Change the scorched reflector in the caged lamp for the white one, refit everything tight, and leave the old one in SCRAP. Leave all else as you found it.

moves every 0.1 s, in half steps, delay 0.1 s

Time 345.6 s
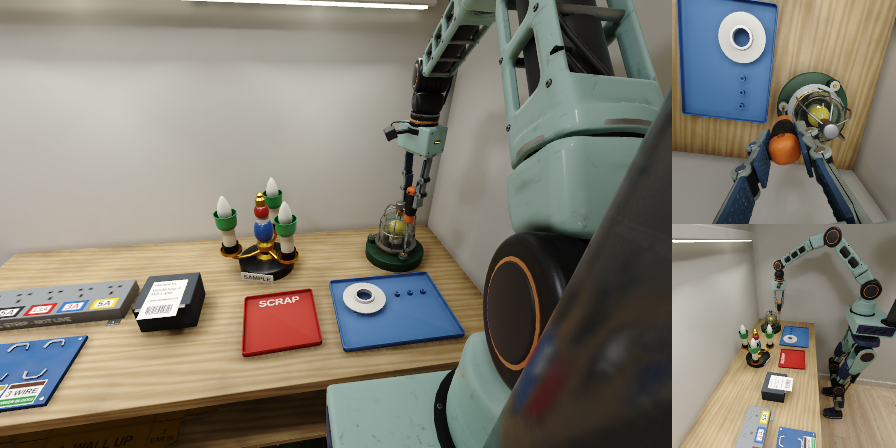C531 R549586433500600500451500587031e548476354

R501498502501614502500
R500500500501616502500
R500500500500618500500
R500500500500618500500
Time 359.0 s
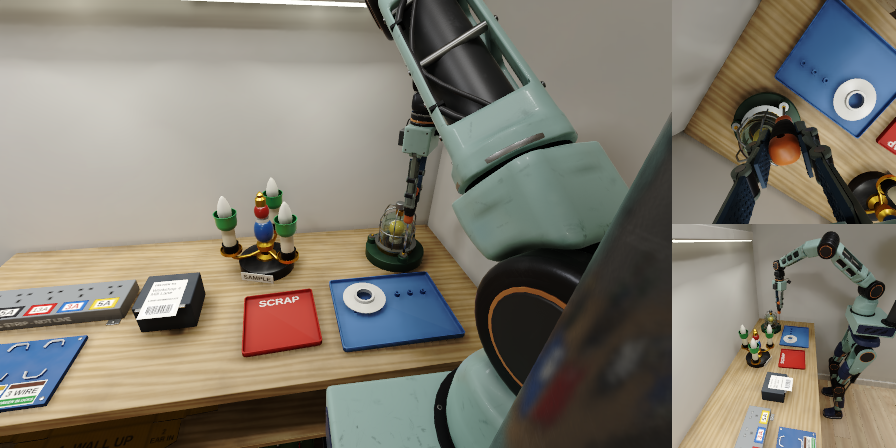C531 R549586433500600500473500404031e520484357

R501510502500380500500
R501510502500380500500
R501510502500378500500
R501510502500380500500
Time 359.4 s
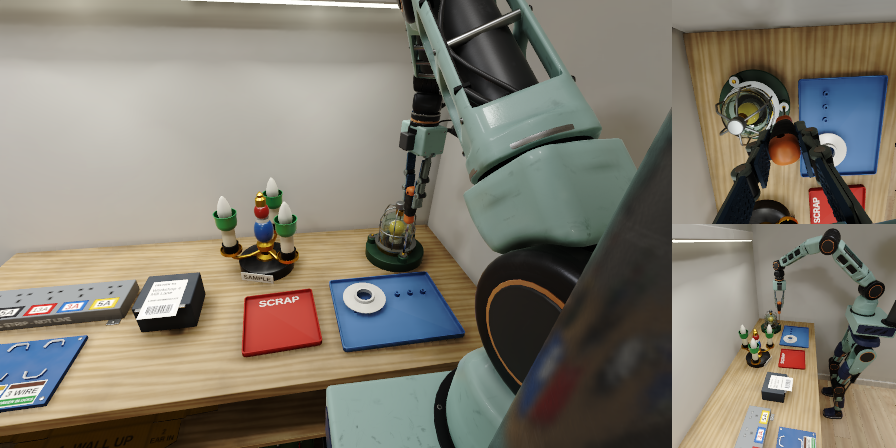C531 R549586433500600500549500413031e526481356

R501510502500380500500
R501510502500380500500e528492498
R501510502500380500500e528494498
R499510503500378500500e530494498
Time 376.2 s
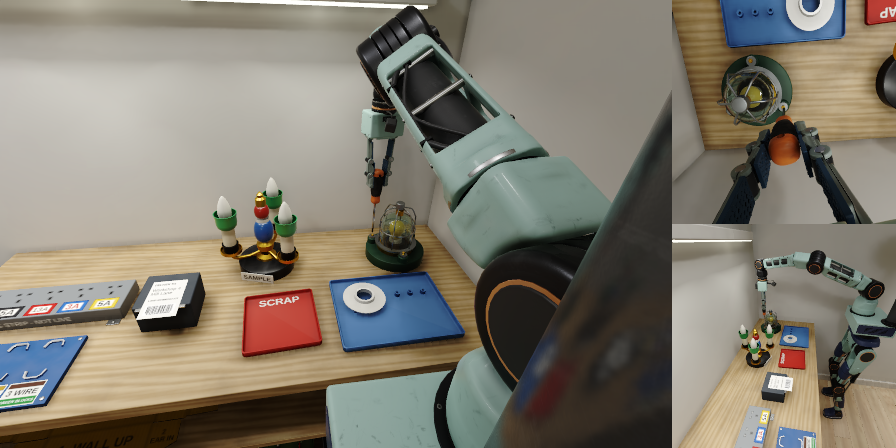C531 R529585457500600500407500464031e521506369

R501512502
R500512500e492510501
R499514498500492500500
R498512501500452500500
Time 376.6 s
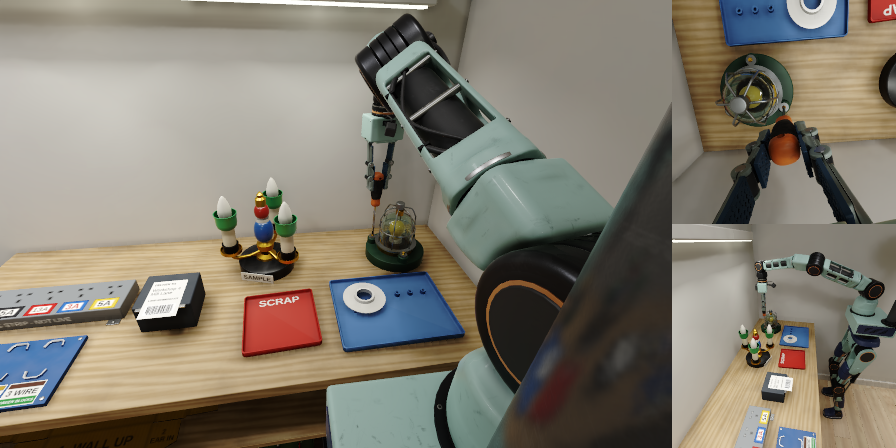C531 R529587457500600500408500462031e520508370

R500512500500410500500
R501512502498392501500
R501512502498390501500
R501512502500390500500
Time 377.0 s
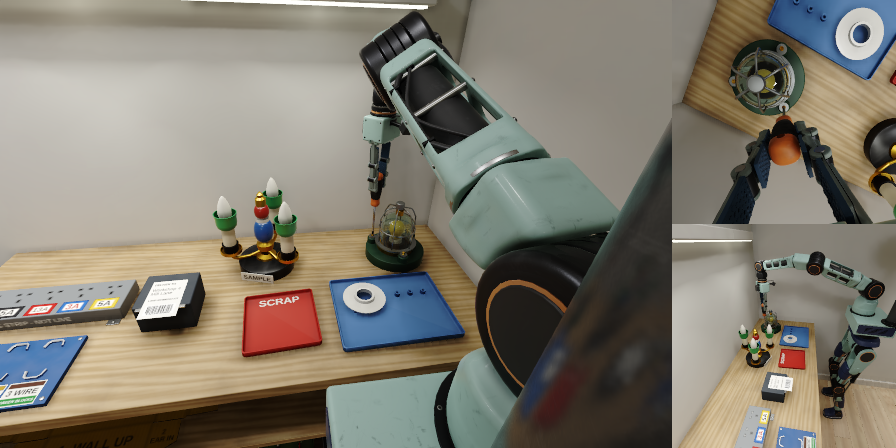C531 R529587457500600500458500409031e523507370

R501512502500388500500
R501512502500388500500
R501510502500386500500
R501510502500388500500
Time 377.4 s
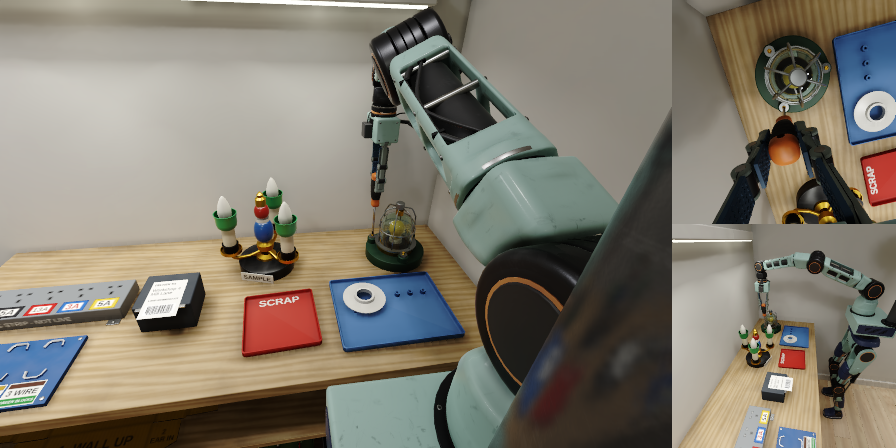C531 R529587457500600500530500404031e525506370

R501510502500388500500
R501510502500388500500
R499510503500388500500e508500503
R499510503500388500500e506502504
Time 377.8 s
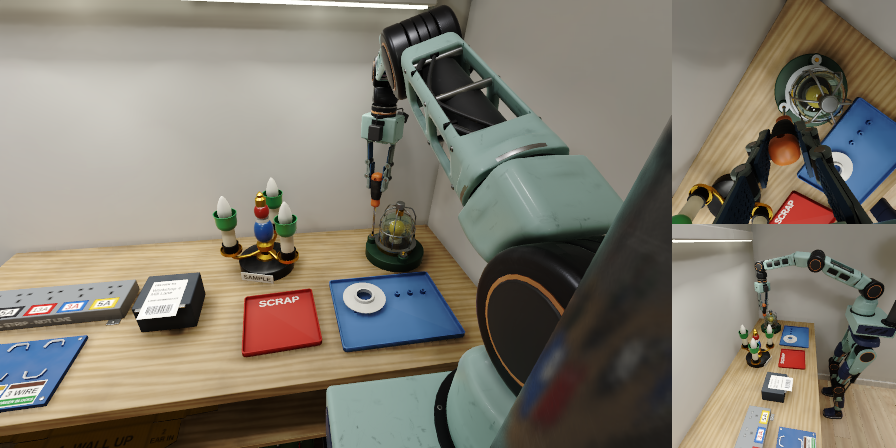C531 R529587457500600500595500468031e528504370

R499510503500388500500
R499510503500388500500
R499510503500388500500
R498510501500388500500
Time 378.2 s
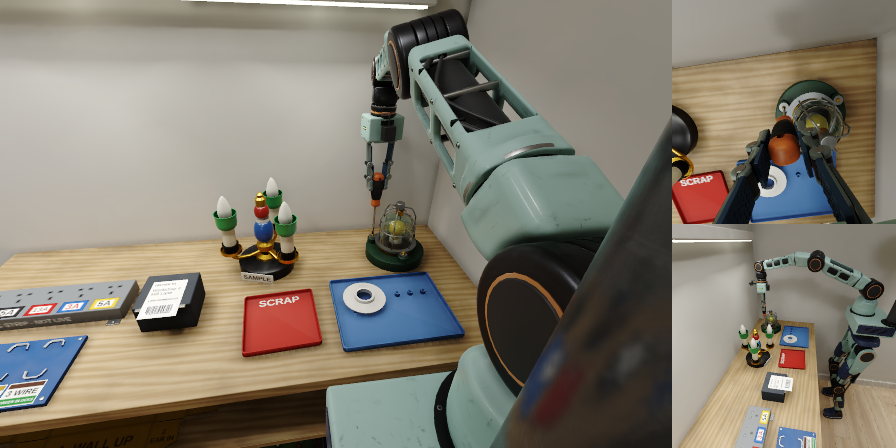C531 R529587457501600500592500540031e530505371

R498510501501388502500
R498510501501388502500
R498510501500388500500
R498510501500386500500
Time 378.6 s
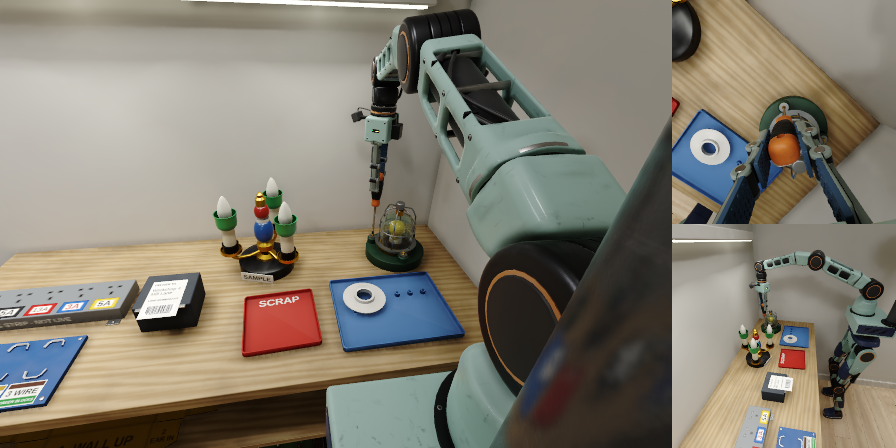C531 R529587457501600500531500595031e533504371

R500510500501388502500
R500510500499388503500
R498510501500396500500
R498510501500434500500
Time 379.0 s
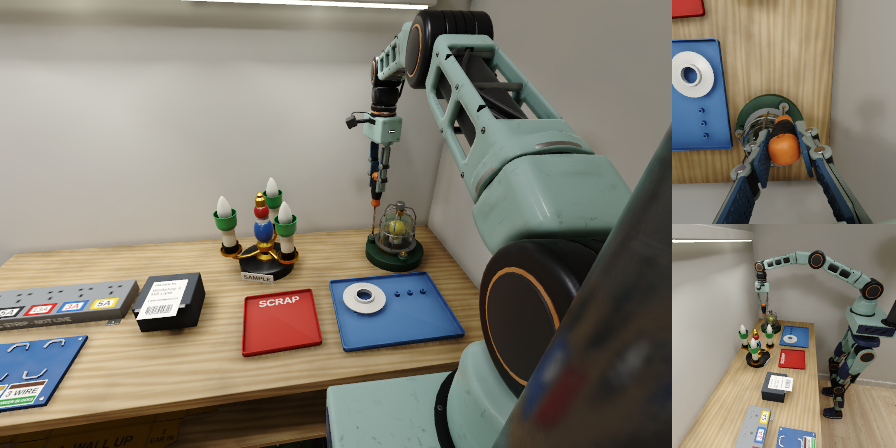C531 R529587457501600500444500583031e536503371

hold
hold
hold
R500500500
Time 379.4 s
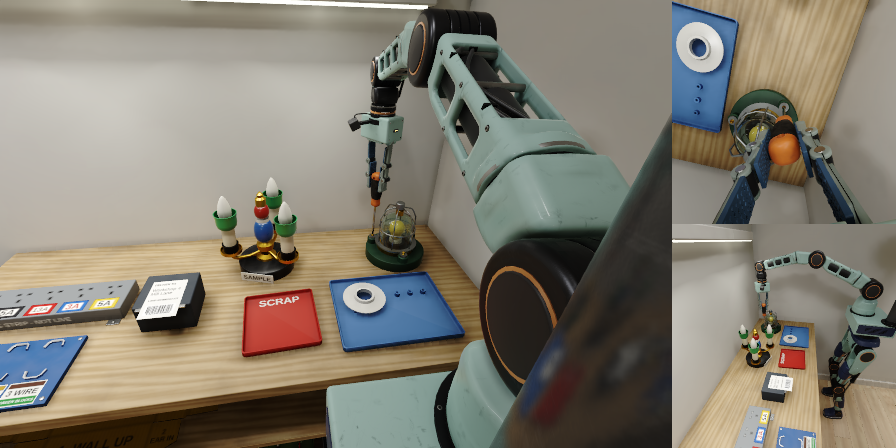C531 R529587457501600500435500576031e537503371

R500490500501508502500
R501488502501548502500
R501490502501592502500
R500498500500614500500
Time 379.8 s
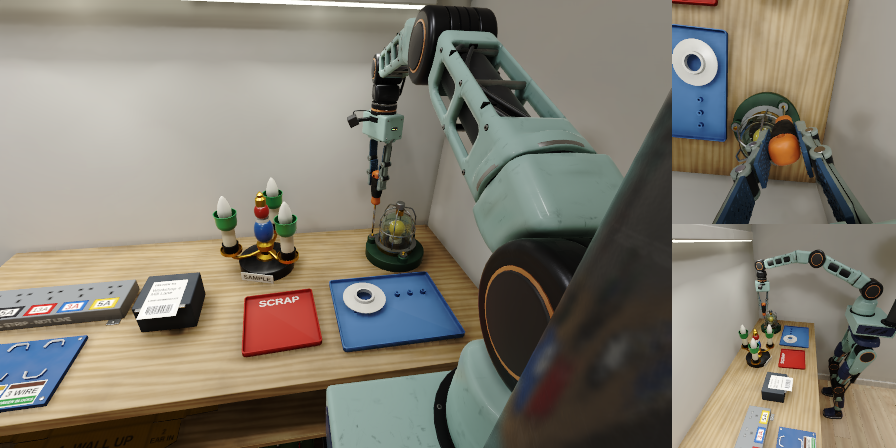C531 R529586457500600500466500594031e536502370

R500500500500618500500
R498500501500618500500e478504501
R501498502500616500500
R501500502500618500500
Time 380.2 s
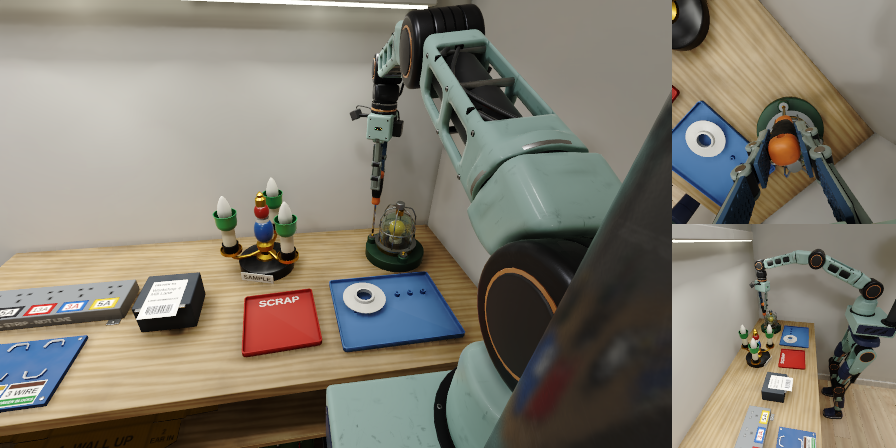C531 R529586457500600500551500586031e532502370

R502500499500620500500
R500500500500618500500
R500500500501618502500
R502500499501618502500
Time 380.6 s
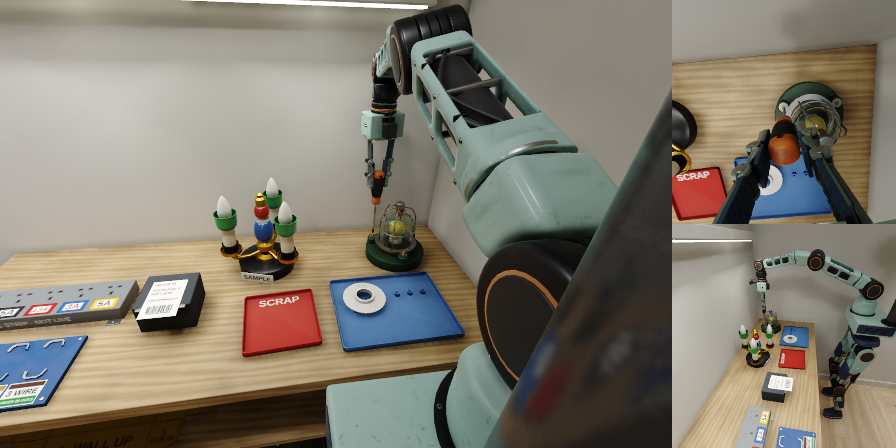C531 R529586458500600500599500513031e530503370

R502500499500618500500
R502500499500616500500
R499500498500616500500
R499498498500620500500
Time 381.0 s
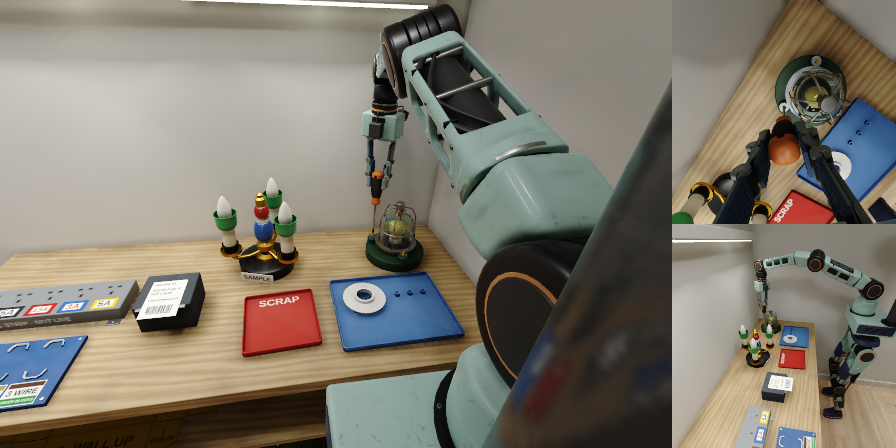C531 R530586457500600500580500440031e528504370

R500500500500618500500e482510499
R500500500501616502500
R499500498500618500500
R499498498500618500500
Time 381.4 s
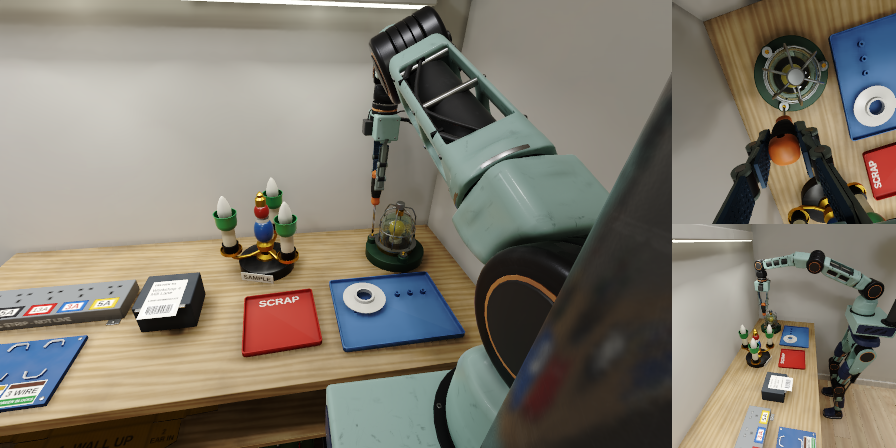C531 R529586457500600500503500400031e525505370

R499500498500618500500
R500500500500620500500
R500502500500610500500
R500512500500568500500
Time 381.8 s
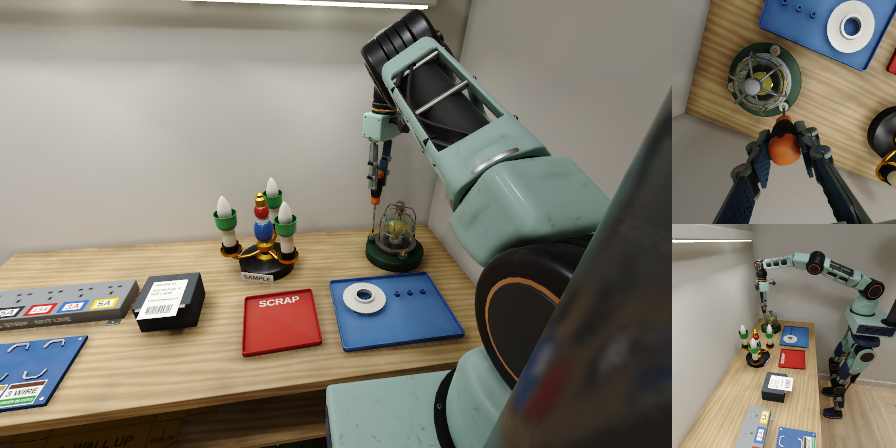C531 R529586457500600500424500435031e522506370

R500520500500514500500
R500514500500454500500
R500510500500406500500
R501510502500386500500
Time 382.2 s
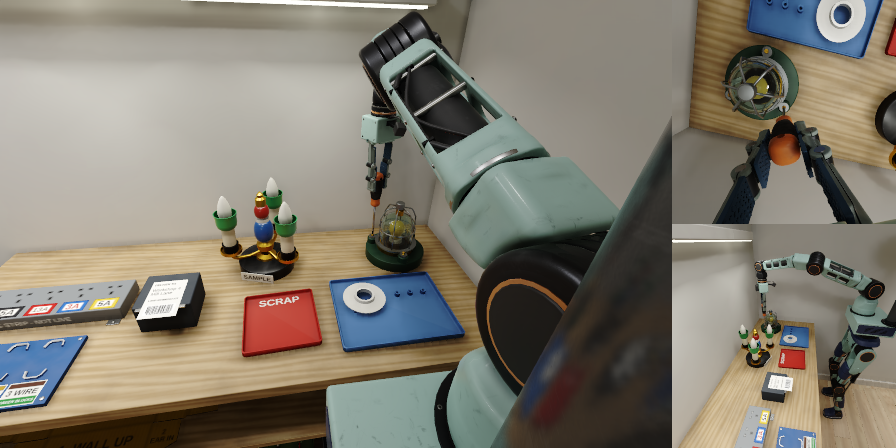C531 R529587457500600500436500424031e522506370

R503510501500380500500e507496501
R503510501500380500500
R501510502500380500500
R501510502500380500500
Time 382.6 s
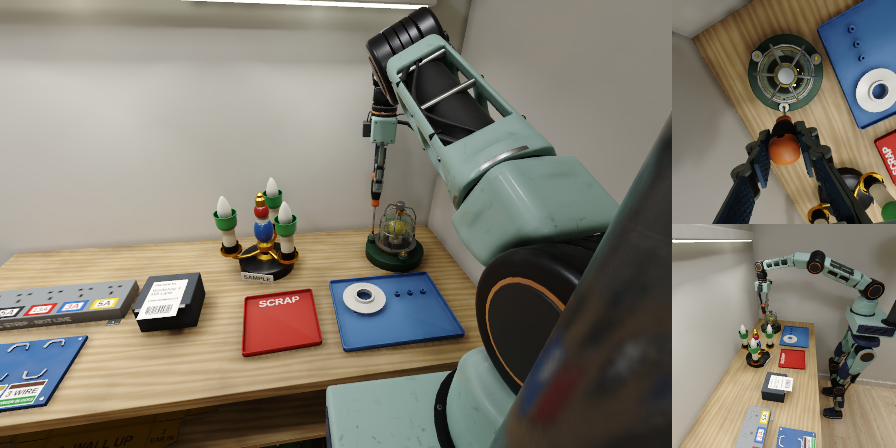C531 R529587457500600500508500400031e524505370

R501510502500380500500
R501510502500378500500
R501510502500378500500
R499510503500380500500
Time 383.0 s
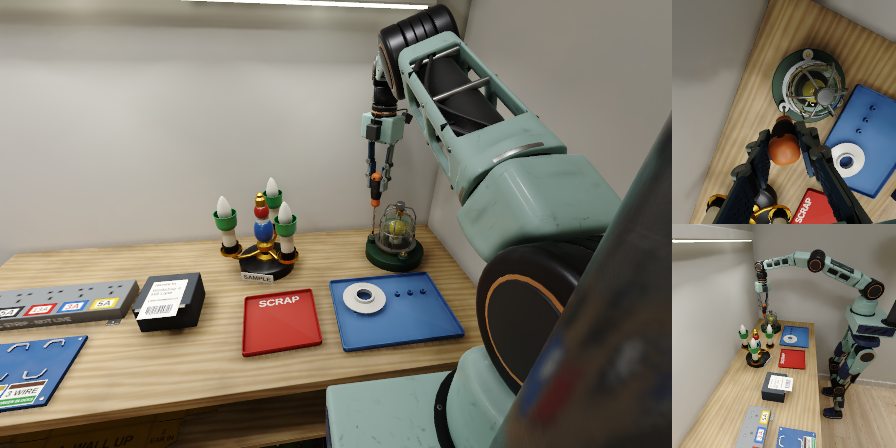C531 R529587457500600500583500444031e527504370

R499510503500382500500
R499510503500380500500
R499510503500380500500
R499510503500380500500e508502503
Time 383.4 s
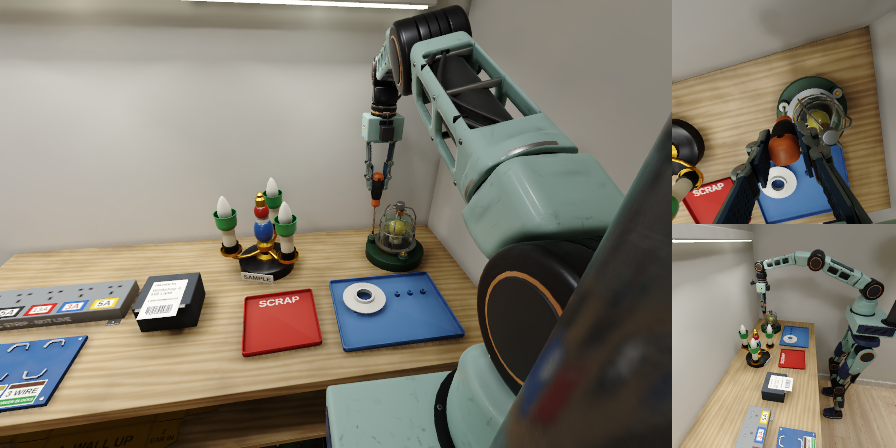C531 R529587457500600500596500529031e530504370

R501510502500380500500
R500510500500378500500
R500510500500380500500
R501510502500380500500
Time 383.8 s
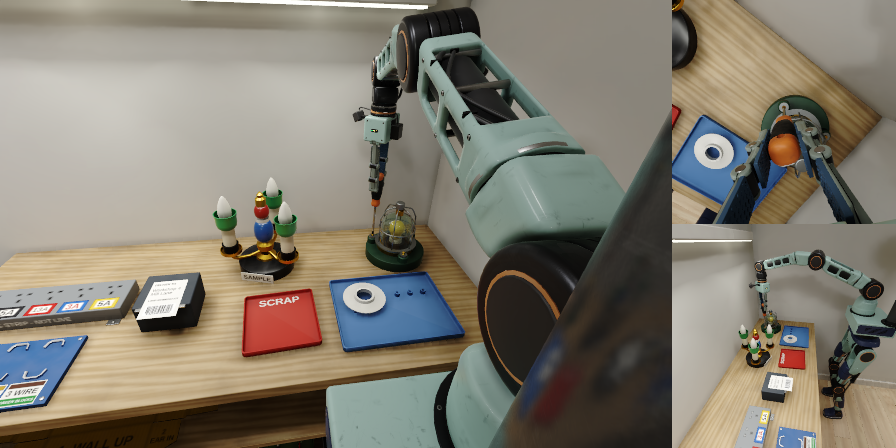C531 R529587457501600500527500596031e533503371

R501510502500380500500
R500510500500378500500
R500508500500386500500
R500498500500430500500
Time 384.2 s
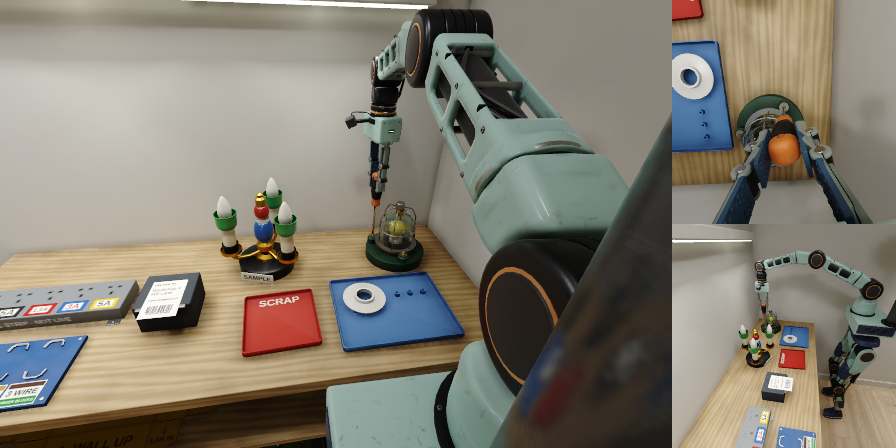C531 R529587457501600500452500588031e536503371

R501490502500482500500
R501488502501544502500
R500492500501592502500
R500498500500612500500
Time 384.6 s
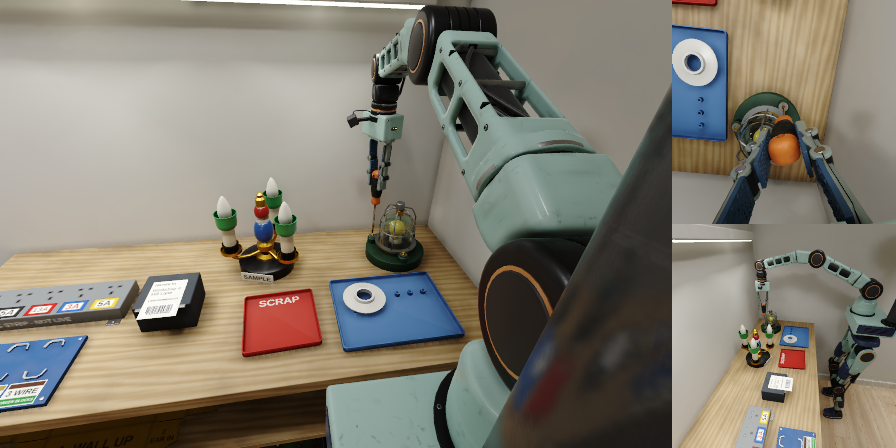C531 R529586457500600500456500590031e537502370

R498500501500618500500
R501500502500618500500
R503498501500618500500
R500500500500618500500
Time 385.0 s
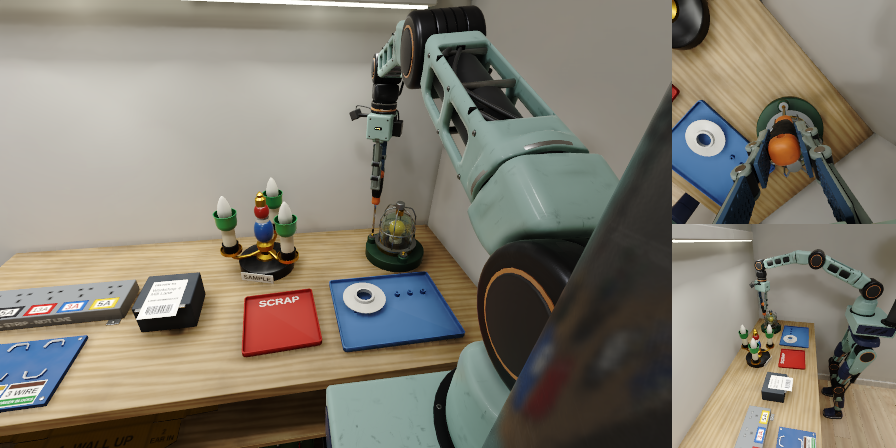C531 R529585457500600500551500586031e533503370

R500500500500618500500
R500500500501618502500e480502500
R502500499501618502500
R502500499500620500500
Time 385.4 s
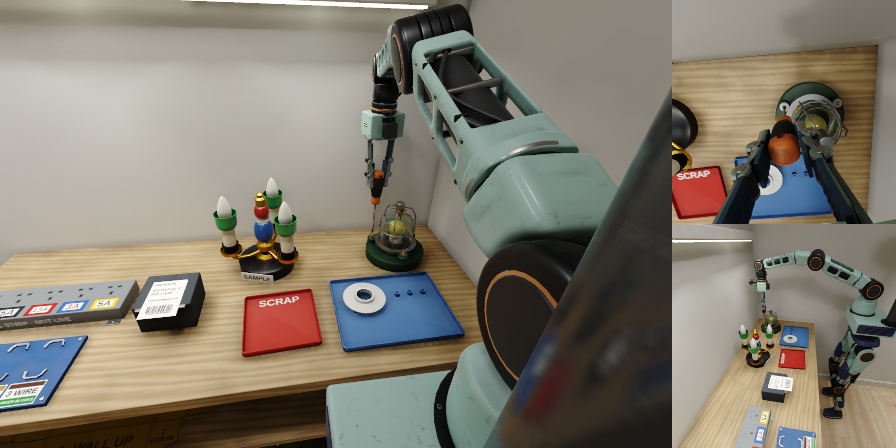C531 R529585457500600500599500513031e529503370

R502500499500618500500
R502500499500616500500
R500498500500616500500
R500498500500618500500
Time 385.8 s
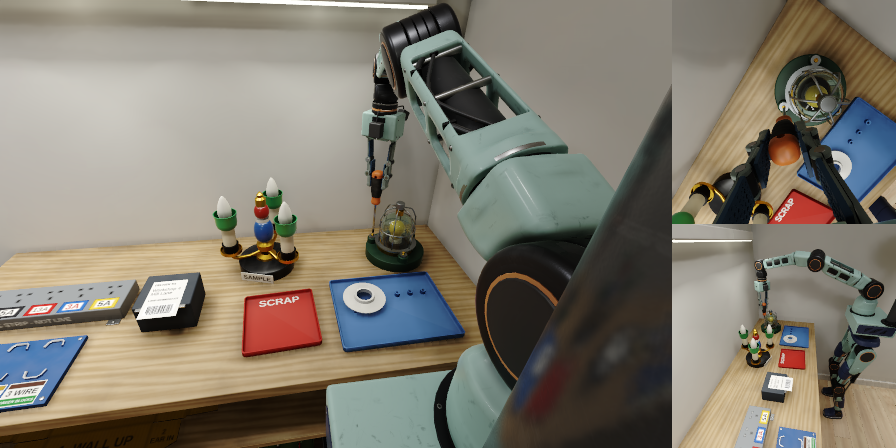C531 R530586457500600500580500440031e528504370

R500500500500618500500
R499502498500618500500
R499500498500618500500
R501500497500620500500
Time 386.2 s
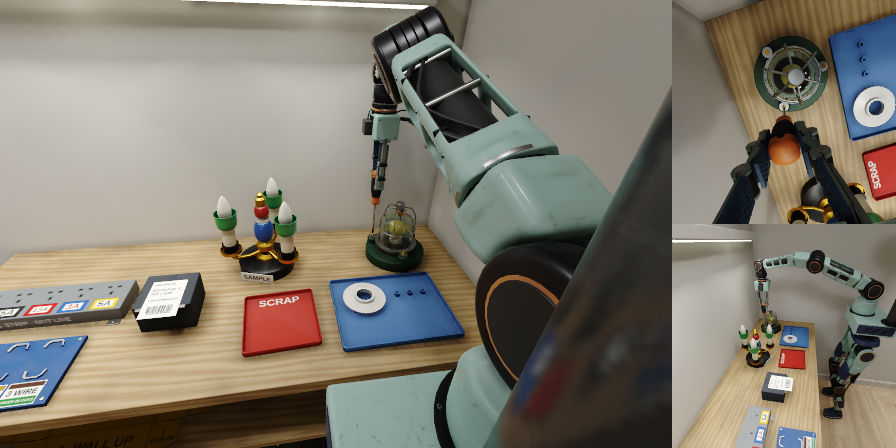C531 R529586457500600500503500400031e525505370

R500500500500618500500
R498500501500618500500
R498498501502610499500
R500500500502568499500e486502498
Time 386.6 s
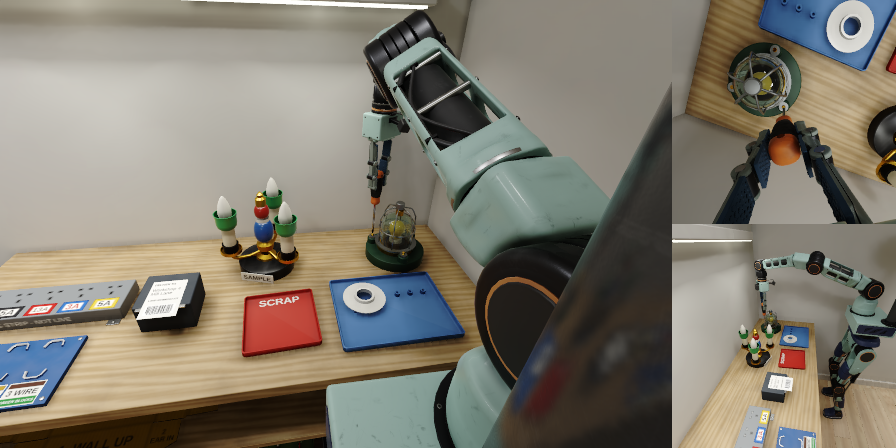C531 R529586457500600500419500442031e522506370

R500500500500524500500
hold
hold
R501508497
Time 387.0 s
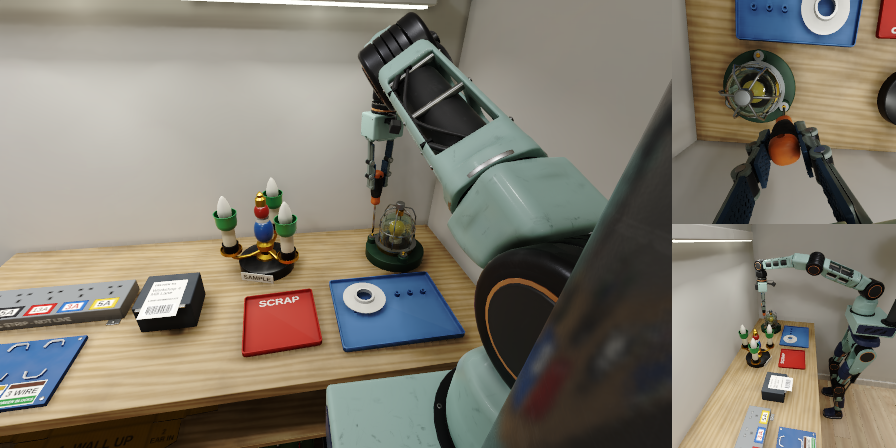C531 R529586457500600500413500451031e522507370

R499518498500492500500
R500514500500452500500
R501510502500406500500
R503510501500384500500
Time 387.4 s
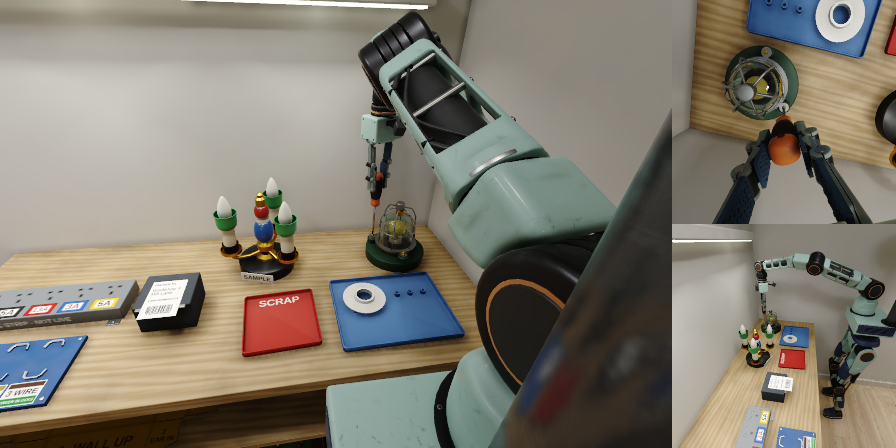C531 R529587457500600500436500423031e522506370

R503510501500382500500
R501510502500382500500
R501510502500380500500
R501510502500380500500
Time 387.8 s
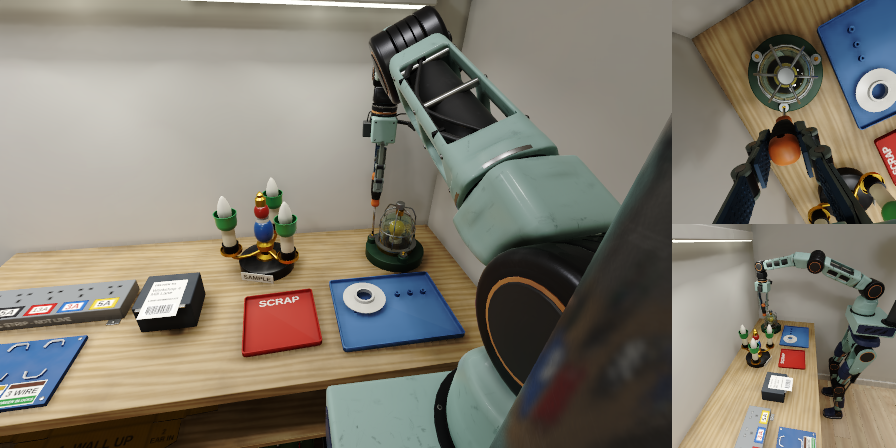C531 R529587457500600500519500402031e525505370

R501510502500382500500e509500505
R501510502500382500500e506502504
R499510503500380500500e510500502
R499510503500380500500
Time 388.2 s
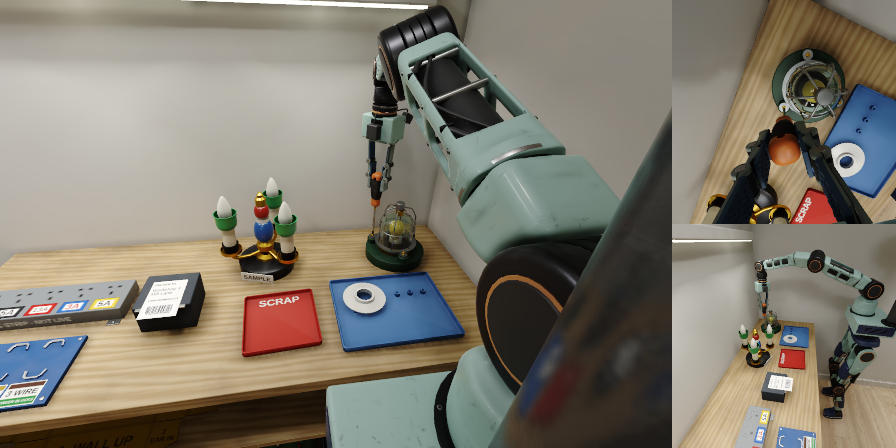C531 R529587457500600500588500453031e527504370

R499510503500380500500
R499510503500380500500
R498510501500380500500
R498510501500380500500
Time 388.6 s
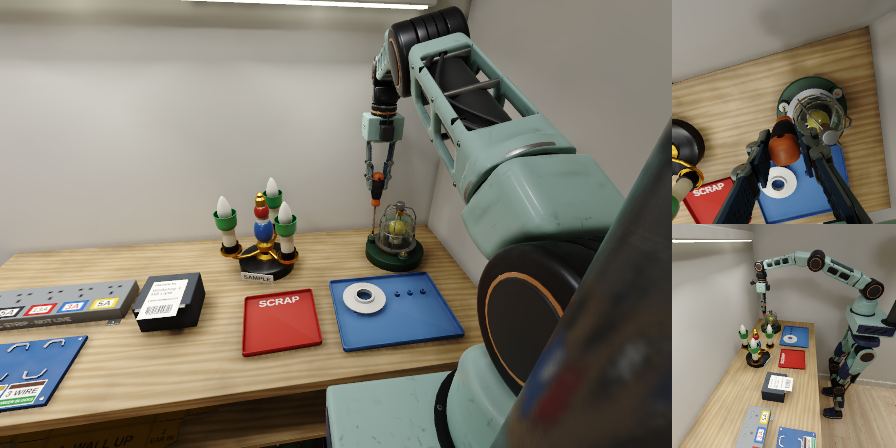C531 R529587457500600500596500529031e530504370

R498510501500380500500
R500510500500380500500
R500510500500380500500
R500510500500382500500
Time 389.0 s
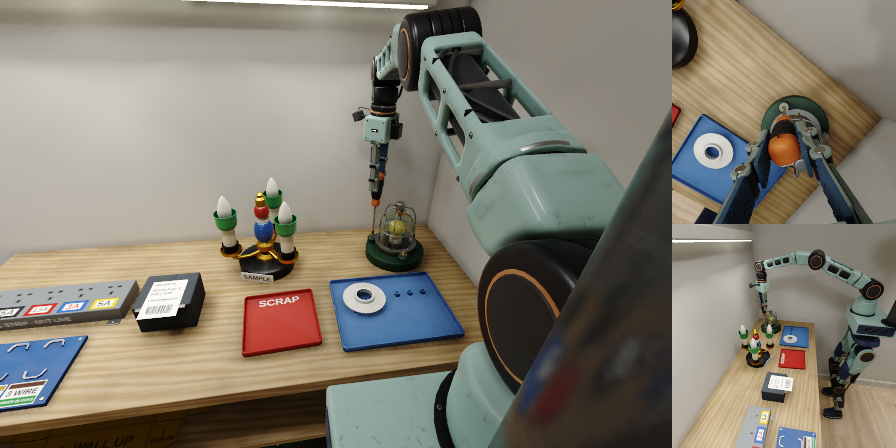C531 R529587457500600500526500596031e534503370

R501510502498382501500
R501510502498380501500
R500508500500388500500
R499498498500430500500
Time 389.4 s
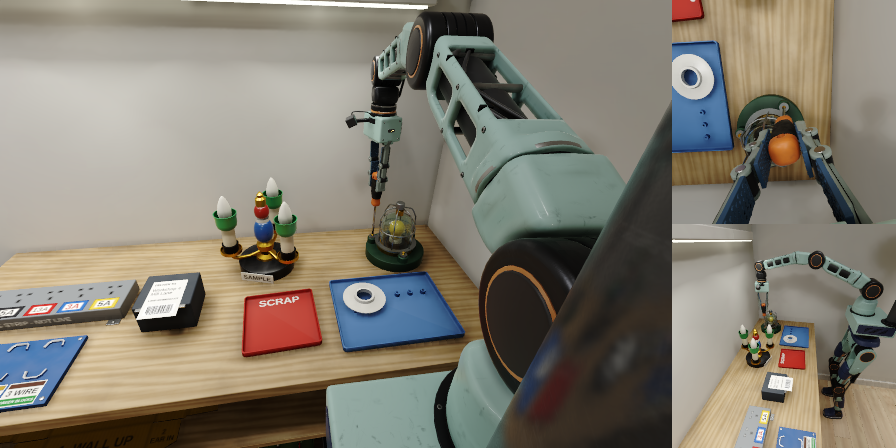C531 R529587457500600500452500588031e536503371

R500490500500482500500
R501488502501544502500
R501492502501594502500
R501498502500614500500
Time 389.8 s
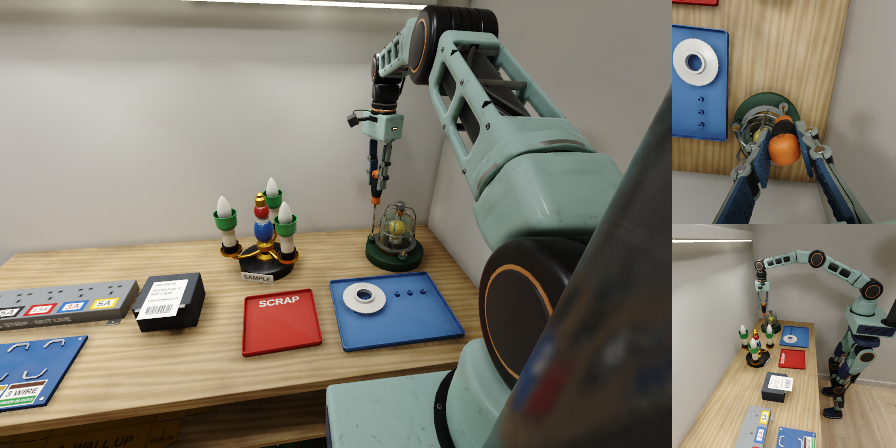C531 R529585457500600500466500594031e537502370

R500500500500618500500
R500500500500616500500
R503498501500618500500e478504501
R501500502500618500500
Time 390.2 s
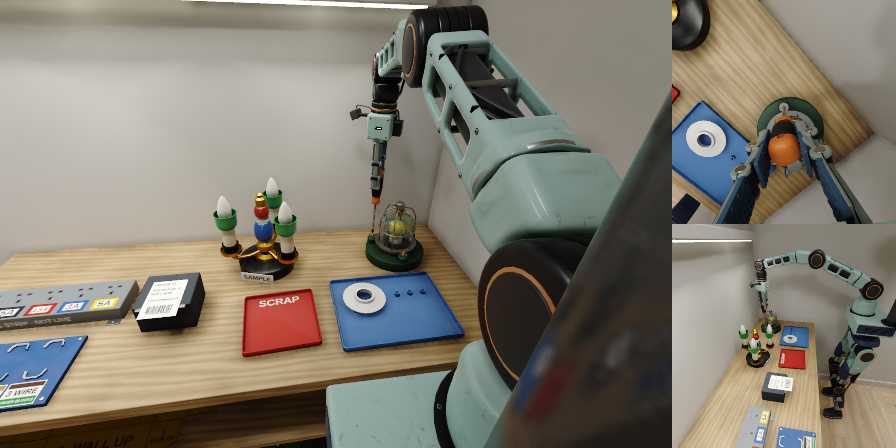C531 R529585457500600500542500591031e534502370

R500500500500618500500
R501500497500618500500
R502500499500616500500
R500500500500618500500
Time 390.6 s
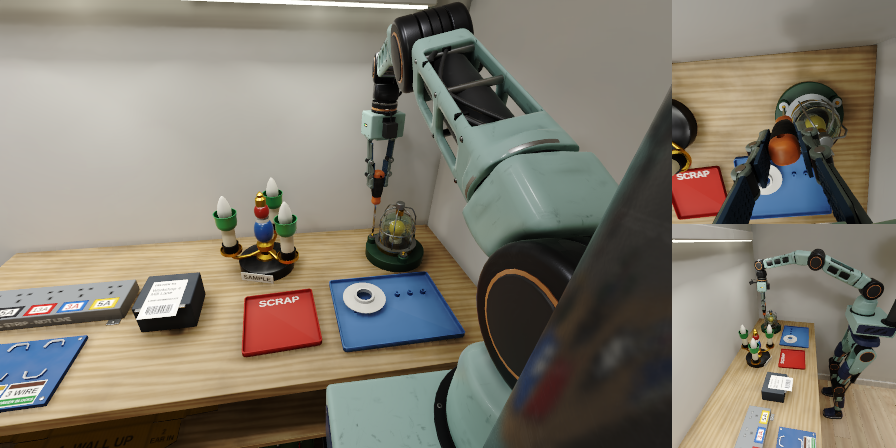C531 R529585457500600500599500514031e530503370

R500500500500618500500
R502500499500620500500
R502500499501618502500
R499500498501616502500
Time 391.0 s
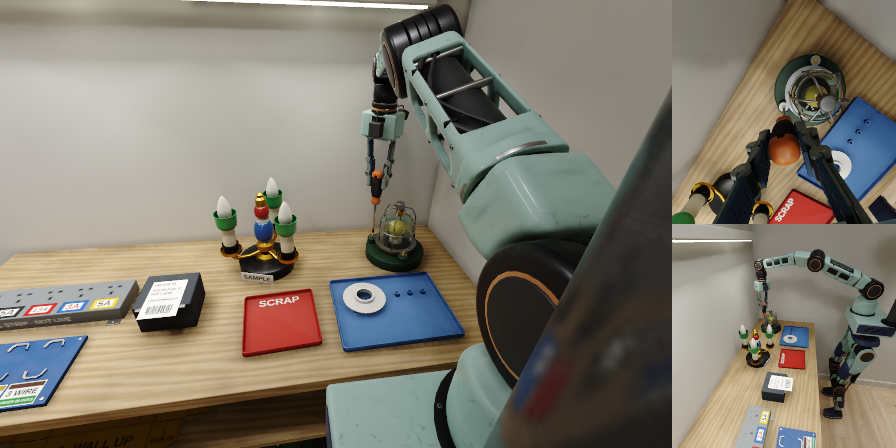C531 R529585457500600500580500440031e528504370

R501498497500618500500
R500498500500618500500
R500500500500618500500
R500500500500620500500
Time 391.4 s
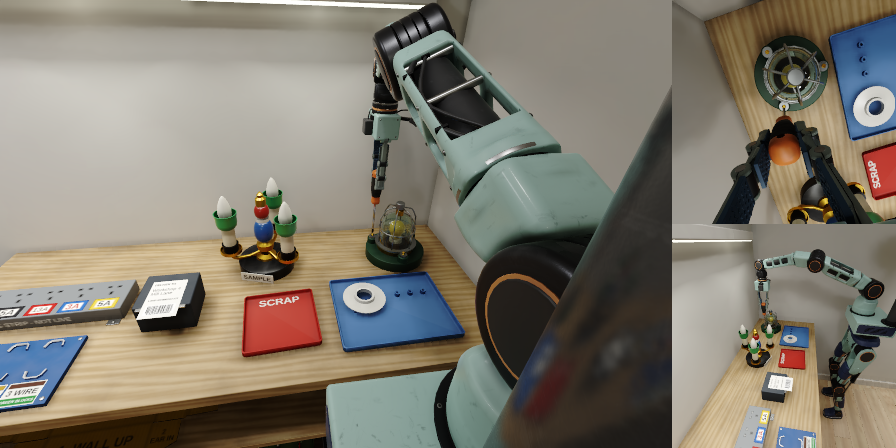C531 R530585457500600500492500400031e525504370

R499500498500616500500
R499500498500616500500e482510499
R499502498500610500500
R500510500500570500500
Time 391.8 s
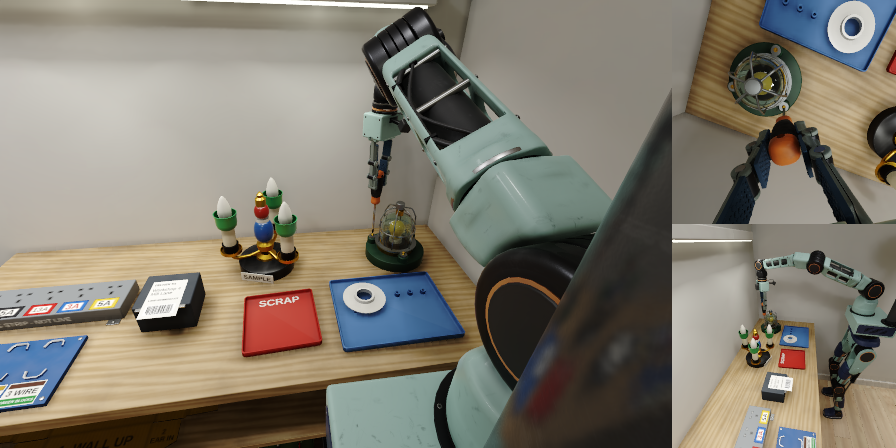C531 R529586457500600500419500442031e522506370

R500518500500516500500
R500516500500454500500
R500510500500406500500
R501510502500384500500
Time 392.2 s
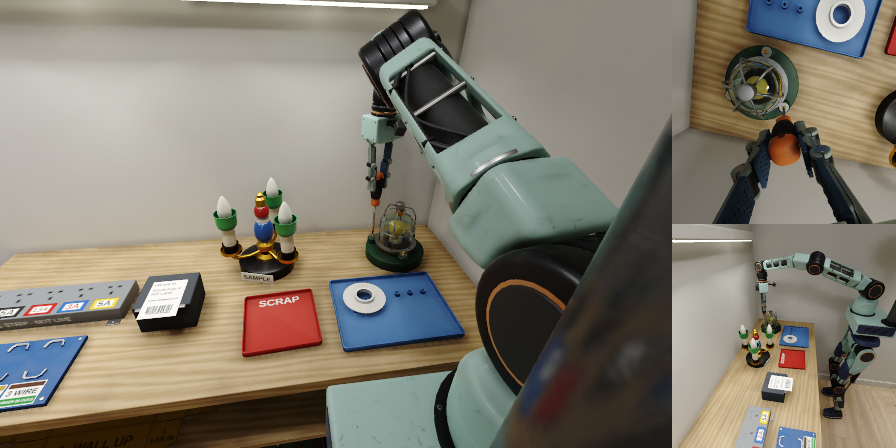C531 R529587457500600500428501431031e522506370

R503510501498382501500
R501510502498380501500
R501510502500380500500
R501510502500380500500
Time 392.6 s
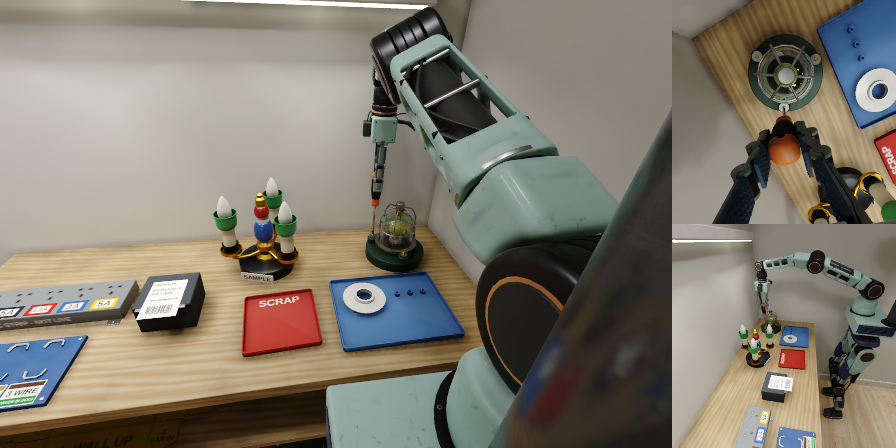C531 R529587457500600500519500402031e525505370

R501510502500380500500
R501510502500378500500
R499510503500380500500
R499510503500380500500e508502503
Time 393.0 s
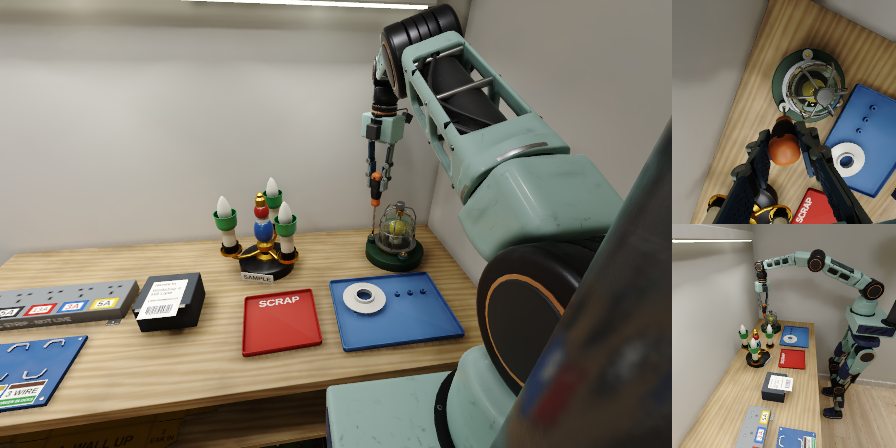C531 R529587457500600500583500444031e528504370

R499510503500380500500e505500502
R499510503500380500500
R499510503500380500500
R501510502500380500500
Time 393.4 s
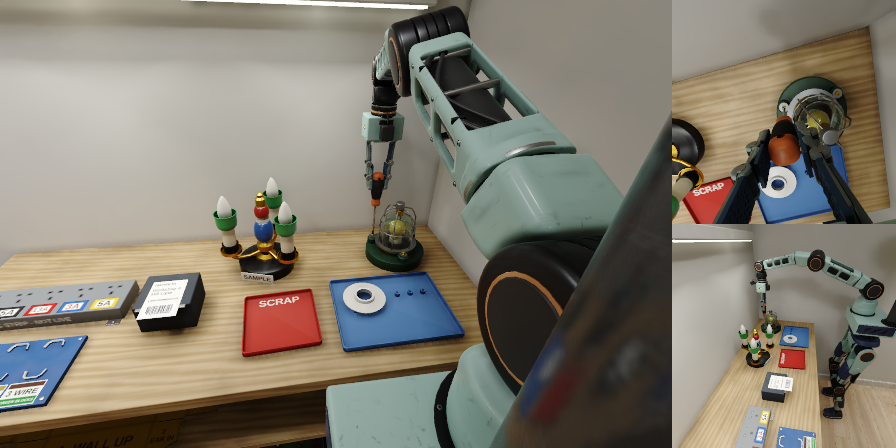C531 R529587457500600500596500529031e530504370

R498510501500380500500
R498510501500380500500
R498510501500380500500
R500510500500380500500
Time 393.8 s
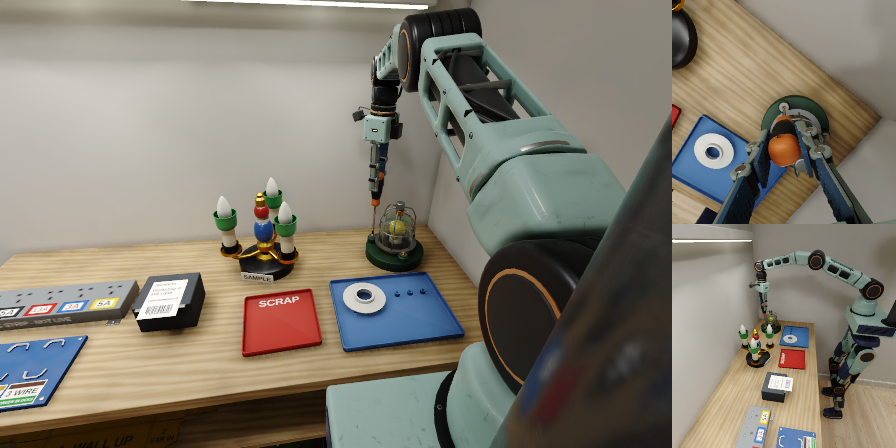C531 R529587457501600500537500593031e533503371

R500510500500380500500
R500510500500380500500
R501510502498388501500
R501510502498428501500
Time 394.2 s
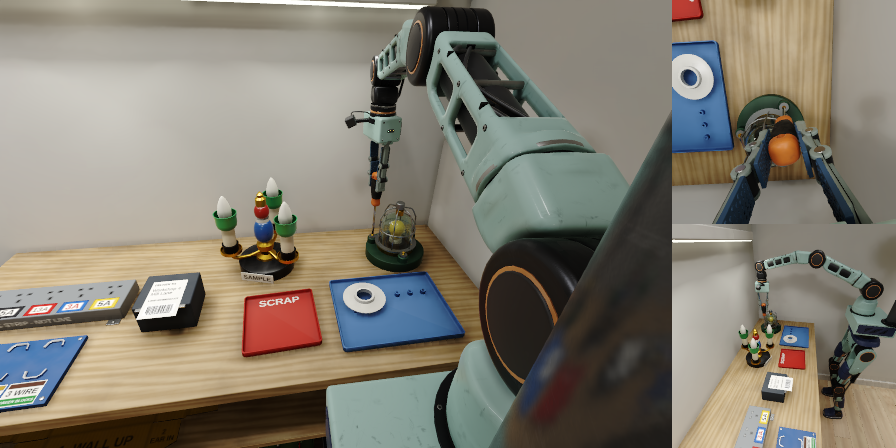C531 R529587457501600500452500588031e536502371

hold
R500510500501494502500
hold
R498510501500498500500
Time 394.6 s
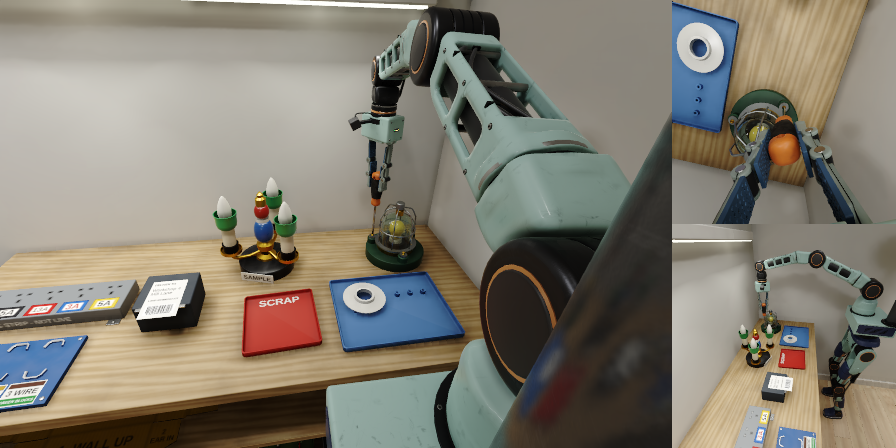C531 R529587457500600500435500576031e538503371

R498508501
R500498500
R500490500500506500500
R500488500500548500500
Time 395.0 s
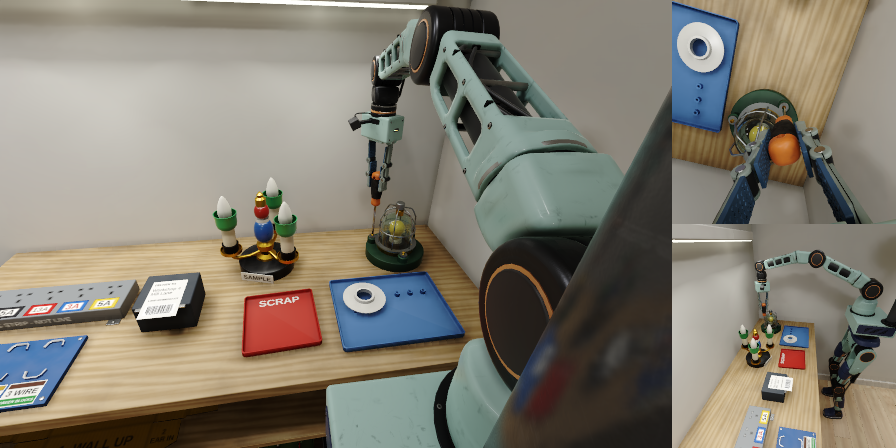C531 R529586457500600500436500577031e538502371

R498492501500594500500
R499498503500614500500
R501500502500618500500
R500500500500616500500
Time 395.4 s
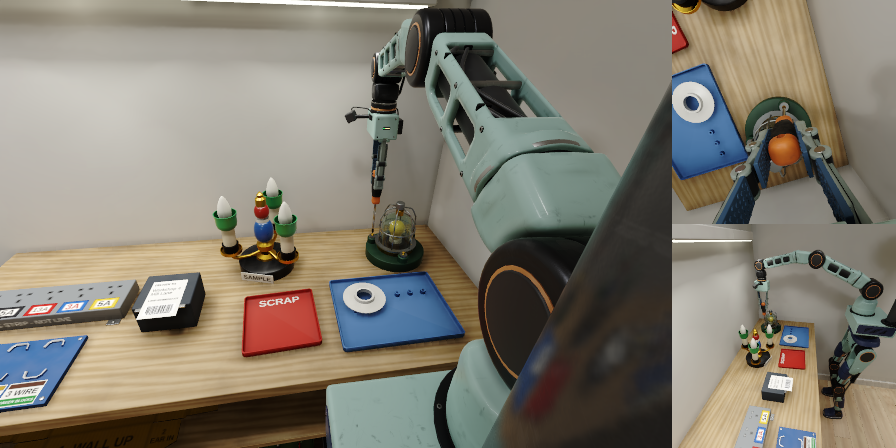C531 R529585457500600500499500600031e536502371

R502500499500618500500
R503500501500618500500
R501500502500618500500e479504497
R500500500500616500500
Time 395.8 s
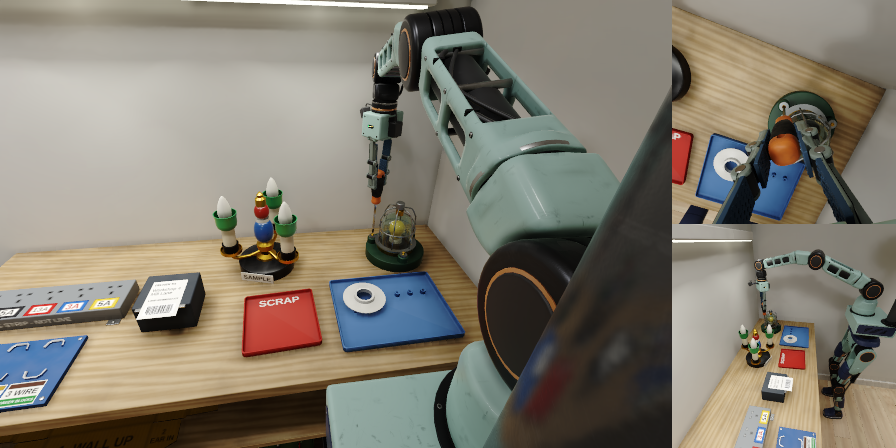C531 R529585457500600500584500555031e532503370

R500500500500618500500
R502498499500618500500
R502498499500618500500
R502500499500618500500
